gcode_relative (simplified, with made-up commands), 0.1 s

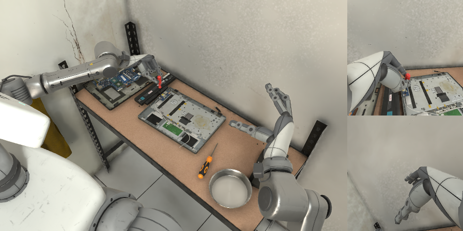R 470 -319 396, 59 80 -10, 76 -51 40, 104, tips 9 -10 133, 25 112 135, 7 113 135, -11 113 131. L 734 87 125, -9 -61 -79, -98 18 -3, 1, tips 17 -38 134, 18 -63 137, 7 -48 69, -11 -36 71. Camera -41 -362 951, 57 29 -77, 40 -92 -5

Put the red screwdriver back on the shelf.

T2 G91 G1 X0.1 Y-0.7 Z8.9 A0.0 B-0.2 C0.0 S0.0
